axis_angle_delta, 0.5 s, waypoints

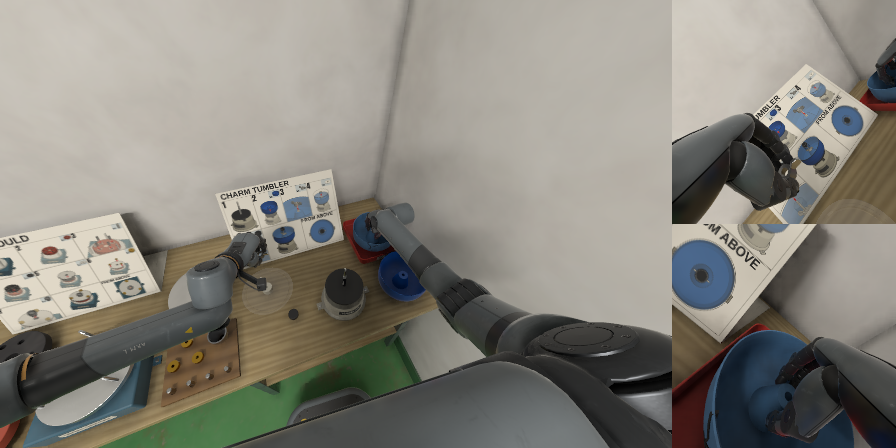R 663 -316 50, 0 0 -100, 99 15 0, 31, tips 17 19 124, 25 66 125, 6 68 125, -14 43 56. L 535 106 223, 33 -8 -94, -90 28 -34, 15, tips 17 -30 124, 25 -62 125, 6 -60 125, -14 -43 57. Base. Head -14 49. Camera 125 -19 771, 64 -16 -75, -25 -97 0

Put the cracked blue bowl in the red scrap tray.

right position: -0.1 0.0 -0.2; rotation: 0.39 0.91 -0.13 0.2; gripper: 4.1; thumb: 0.0 -0.6 0.0; index: 0.1 0.6 0.0; middle: 0.0 0.7 0.0; ring: 0.0 0.0 0.0
left position: 0.0 0.0 0.0; gripper: 0.0; thumb: 0.1 -0.8 -0.2; index: 0.0 0.4 -0.1; middle: 0.0 0.4 -0.2; ring: 0.0 0.0 0.0
base: 0.0 0.0 0.0
